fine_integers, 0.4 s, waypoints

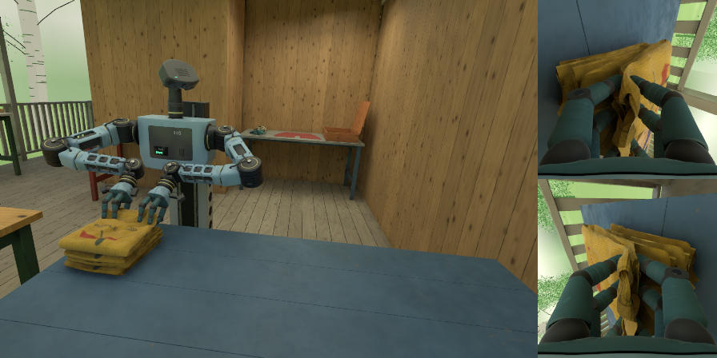R 455 -69 87, 82 5 -57, -57 1 -82, 4, tips 18 -8 130, 19 12 132, -19 12 132, -19 -9 130. L 459 63 88, 81 -10 -57, 57 -2 82, 2, tips 18 7 130, 19 -11 132, -19 -12 132, -19 10 132. Base. Camera 1304 555 533, -95 -9 -29, -11 99 6
45453,-6897,8732,-16347,16190,-8061,371,1839,-822,13010,1857,1169,13157,-1857,1167,13223,-1857,-853,13029,45862,6311,8775,16809,15621,7754,188,1835,726,13033,1857,-1082,13160,-1857,-1243,13212,-1857,963,13151,0,0,0

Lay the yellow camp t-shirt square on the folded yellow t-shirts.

45613,-6894,9143,-16331,16188,-8065,3526,1832,-2492,13098,1857,2570,13095,-1857,2509,13080,-1857,-2650,13107,46025,6325,9180,16797,15616,7767,3551,1837,2510,13115,1857,-2482,13087,-1857,-2622,13079,-1857,2534,13103,2,9,0
